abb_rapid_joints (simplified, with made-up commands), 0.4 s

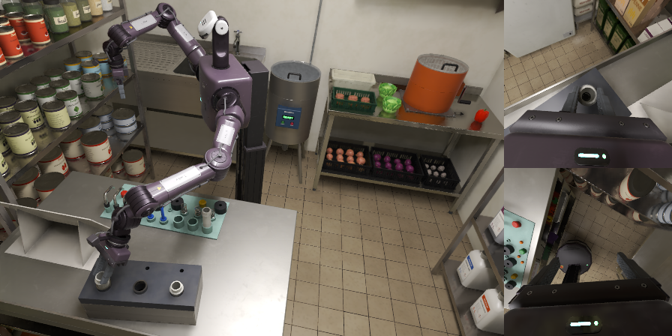R joints -34 143 46 99 -79 40 139, 484 -241 354, 0 0 -100, 0 -100 0, 110. L joints 65 64 -51 47 -57 -19 84, 625 666 185, 52 26 -81, 46 -89 0, 32. Torso joints 749. Base. Camera 434 1352 1109, -30 -72 -63, -94 34 6
T_ROB_R: MoveAbsJ [-34.3,143.3,46.4,99.2,-79.5,40.4,139.3], v10, fine, tool0;
T_ROB_R: g_MoveTo 110.0;
T_ROB_L: MoveAbsJ [64.8,64.4,-51.0,47.1,-56.7,-18.8,84.4], v10, fine, tool0;
T_ROB_L: g_MoveTo 32.3;
Set_torso [748.9];
Set_base [0.0,0.0,0.0];

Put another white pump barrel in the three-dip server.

T_ROB_R: MoveAbsJ [-34.2,143.3,46.4,99.2,-79.5,40.4,139.3], v10, fine, tool0;
T_ROB_L: MoveAbsJ [62.1,63.9,-51.1,46.6,-54.0,-17.7,84.2], v60, fine, tool0;
T_ROB_L: g_MoveTo 27.5;
Set_base [-0.1,-0.1,0.0];
